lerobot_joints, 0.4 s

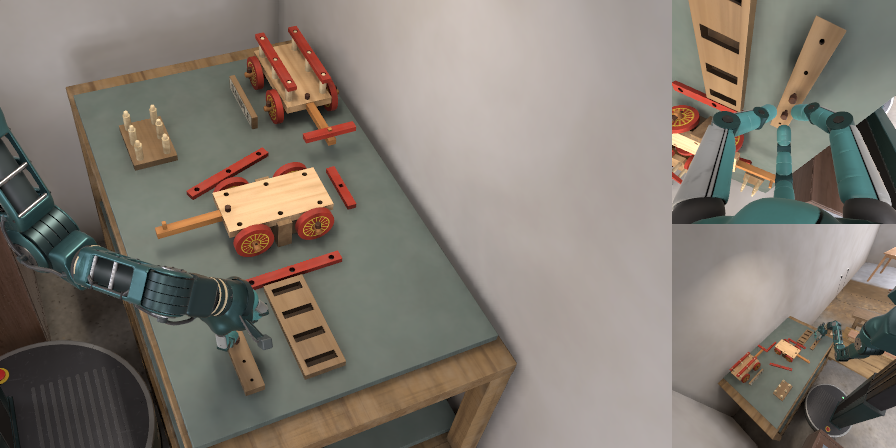R joints 53 17 93 43 -82 144, 424 -266 900, 18 25 -95, -98 14 -15, 21, tips 0 -19 153, 16 9 152, -16 9 152. Torso joints 737. Base. Camera 235 -985 2040, 29 58 -76, 92 -37 7
{"j1.pos": 53.2, "j2.pos": 16.8, "j3.pos": 92.9, "j4.pos": 42.9, "j5.pos": -81.8, "j6.pos": 144.1, "grip.pos": 14, "thumb_x.pos": 0.0, "thumb_y.pos": -19.1, "thumb_z.pos": 153.0, "index_x.pos": 16.4, "index_y.pos": 9.5, "index_z.pos": 152.3, "middle_x.pos": -16.0, "middle_y.pos": 9.2, "middle_z.pos": 152.3, "t1.pos": 736.9, "forward.pos": 0.0, "left.pos": 0.0, "turn_left.pos": 0.0}

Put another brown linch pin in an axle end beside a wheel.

{"j1.pos": 54.1, "j2.pos": 15.8, "j3.pos": 91.9, "j4.pos": 42.6, "j5.pos": -80.0, "j6.pos": 142.4, "grip.pos": 14, "thumb_x.pos": 0.0, "thumb_y.pos": -19.5, "thumb_z.pos": 153.1, "index_x.pos": 16.3, "index_y.pos": 9.8, "index_z.pos": 152.2, "middle_x.pos": -16.1, "middle_y.pos": 9.3, "middle_z.pos": 152.3, "t1.pos": 736.9, "forward.pos": 0.0, "left.pos": 0.0, "turn_left.pos": 0.0}
